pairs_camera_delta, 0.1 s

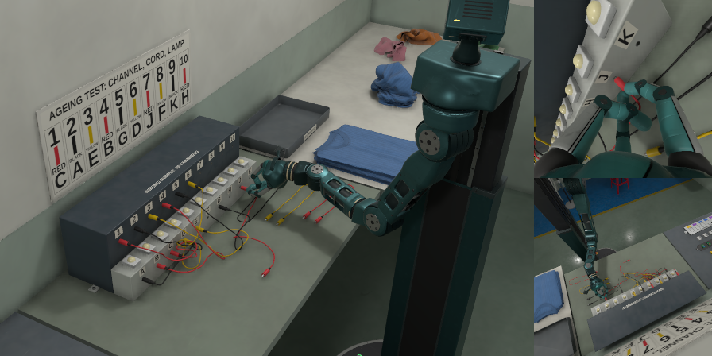R -54 29 2147, -71 38 59, 57 80 18, 16, tips 0 29 104, 10 6 150, -7 4 149. Base. Camera 2009, 3 -84 -53

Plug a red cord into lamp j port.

position x=-9 y=-3 z=+2 rotation rx=+0.5 ry=-0.5 rz=+0.1 grip=-15 thumb thumb_x=+0 thumb_y=+0 thumb_z=+2 index index_x=-8 index_y=-3 index_z=-4 middle middle_x=+10 middle_y=-5 middle_z=-6 | base forward=+0 left=+0 turn_left=+0.0
